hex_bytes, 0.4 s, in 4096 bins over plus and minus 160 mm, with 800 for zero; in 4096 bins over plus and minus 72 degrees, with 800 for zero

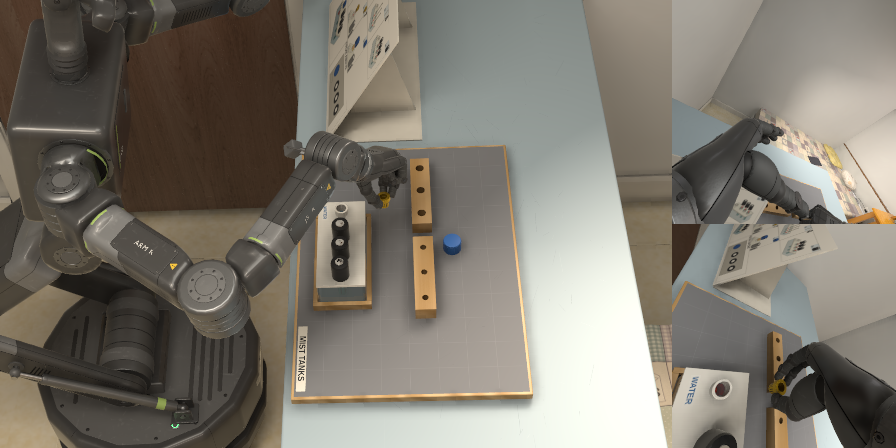R -18 1516 1294, 19 98 -10, 51 -1 86, 16, tips 16 29 124, 24 60 126, 6 60 125, -10 43 56, -22 42 51. L -22 1222 1636, 22 24 -95, -97 -5 -24, 96, tips 15 12 123, 21 -106 124, 4 -106 125, -13 -107 122, -28 -104 102. Base. Camera 1637, -5 77 63, 100 7 0

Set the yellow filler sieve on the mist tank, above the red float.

A9666171B7F88067A3FDA800800800800800800800800800800800800800800800800800800800800800000800800800800800800800800800800800800800800800800800800
